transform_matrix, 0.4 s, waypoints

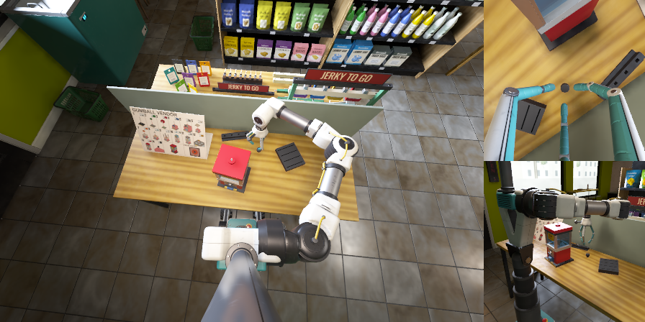R 552 -81 138, -1 0 -100, 96 27 -1, 45, tips 0 -29 199, 25 15 199, -26 14 199. Base. Camera 59 -5 1127, 36 1 -93, 3 -100 0
matrix: -0.269 0.963 -0.011 0.552 0.963 0.269 0.002 -0.081 0.005 -0.010 -1.000 0.138; gripper: 0.045; thumb: 0.000 -0.029 0.199; index: 0.025 0.015 0.199; middle: -0.026 0.014 0.199
base: 0.000 0.000 0.000

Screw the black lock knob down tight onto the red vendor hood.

matrix: -0.386 0.922 -0.005 0.572 0.922 0.386 0.001 -0.098 0.003 -0.004 -1.000 0.060; gripper: 0.046; thumb: 0.000 -0.028 0.199; index: 0.025 0.014 0.199; middle: -0.025 0.014 0.199
